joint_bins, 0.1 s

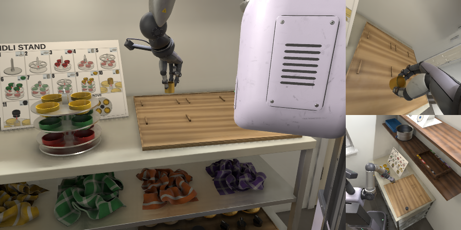R joints 154 2 -16 127 124 40 -44, 354 -339 164, 0 0 -100, -23 -97 0, 23, tips 12 22 104, 20 58 105, 4 57 105, -8 35 47. Torso joints 796. Base. Camera 91 471 384, 28 -89 -35, -95 -30 0

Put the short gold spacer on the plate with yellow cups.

126 129 138 118 121 128 113 27 128 128 128 128 128 128 128 128 128 128 128 128 128 128 128 128
